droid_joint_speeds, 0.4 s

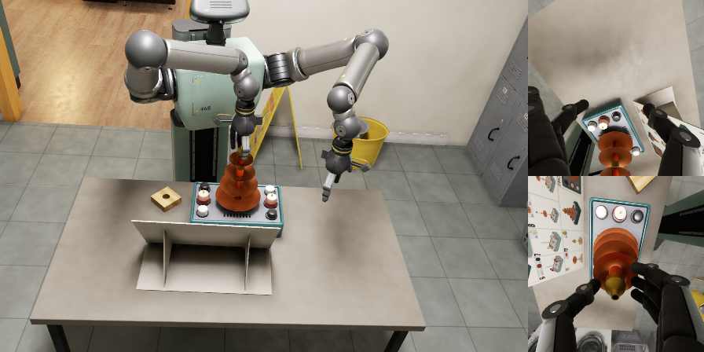R joints 134 11 -95 129 -62 35 44, 300 20 308, 0 0 -100, -99 16 0, 44, tips 0 -32 145, 23 29 146, 0 30 147, -23 29 147. L joints 133 37 -127 105 -74 30 -78, 521 241 283, 0 0 -100, 66 -75 0, 80, tips 0 50 145, 23 -103 129, 0 -48 146, -23 -103 129. Torso joints 686. Base. Camera 1428 -445 1245, -68 34 -65, 37 93 9

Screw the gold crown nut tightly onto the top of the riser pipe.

[0.10, -0.01, -0.11, 0.01, 0.14, 0.03, -1.94, 0.66, 0.000, 0.000, 0.000, 0.000, 0.000, 0.000, 0.000, 0.000, 0.000, 0.000, 0.000, 0.000, 0.00, 0.00, 0.00, 0.00, 0.00, 0.00, 0.00, 0.37, 0.000, 0.000, 0.000, 0.000, 0.000, 0.000, 0.000, 0.000, 0.000, 0.000, 0.000, 0.000, 0.002, 0.000, 0.000, 0.000]
